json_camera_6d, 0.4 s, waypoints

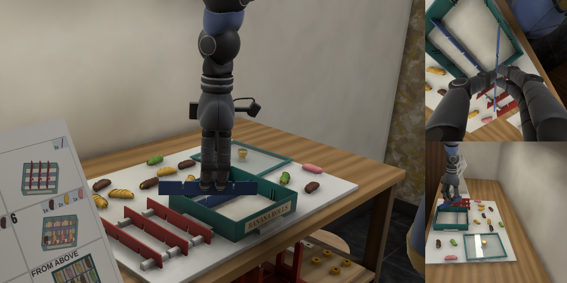R -1 73 1025, -5 95 31, 8 31 -95, 0, tips 0 -10 176, 15 10 178, -15 10 177. Base. Camera 533, 5 -94 -34
{"arm": {"position": [-0.001, 0.073, 1.025], "rotation": [0.995, 0.018, 0.094, 0.083, 0.314, -0.946], "gripper": 0.000, "thumb": [0.000, -0.010, 0.176], "index": [0.015, 0.010, 0.178], "middle": [-0.015, 0.010, 0.177]}, "base": [0.000, 0.000, 0.000]}

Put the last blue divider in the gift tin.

{"arm": {"position": [0.072, 0.070, 1.076], "rotation": [0.873, -0.118, 0.474, 0.487, 0.267, -0.831], "gripper": 0.000, "thumb": [0.000, 0.011, 0.165], "index": [0.015, -0.006, 0.170], "middle": [-0.015, -0.005, 0.170]}, "base": [0.000, 0.000, 0.000]}
